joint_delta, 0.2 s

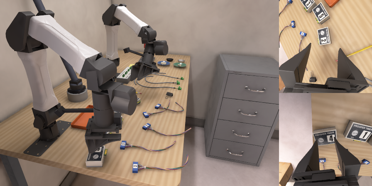R joints -10 -1 120 61 91 -27, 270 -358 59, -1 -1 -100, -30 95 -1, 45. L joints 21 4 115 53 56 63, 287 77 113, -8 -58 -81, -66 64 -39, 75. Camera 526 -765 478, -22 86 -45, 97 25 1

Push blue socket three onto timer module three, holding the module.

R491504523472496497500
